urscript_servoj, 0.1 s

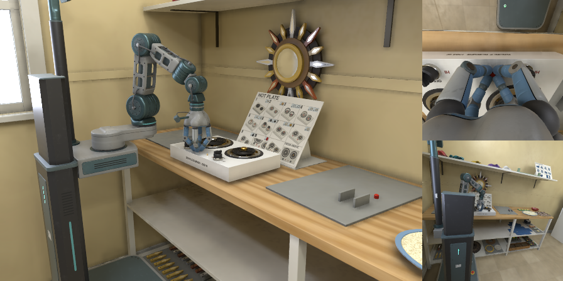R joints 6 59 0 130 0 50 -111, 341 -271 83, 0 0 -100, 70 72 0, 9, tips 0 -14 157, 14 0 157, 0 14 156, -14 0 156. Torso joints 589. Base. Camera -496 -1543 505, 56 79 -25, 81 -58 -2
servoj([0.1084, 1.0285, 0.0068, 2.2684, 0.0042, 0.8698, -1.9404])
rq_move(241)
set_thumb([0.000, -0.014, 0.157])
set_index([0.014, 0.000, 0.157])
set_middle([0.000, 0.014, 0.156])
set_ring([-0.014, 0.000, 0.156])
set_torso([0.589])
set_base([0.000, 0.000, 0.0000])

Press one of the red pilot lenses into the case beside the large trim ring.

servoj([0.1087, 1.0281, 0.0080, 2.2682, 0.0043, 0.8690, -1.9404])
rq_move(235)
set_thumb([0.000, -0.017, 0.157])
set_index([0.016, 0.000, 0.157])
set_middle([0.000, 0.016, 0.156])
set_ring([-0.016, 0.000, 0.156])
set_base([0.000, 0.000, -0.0004])
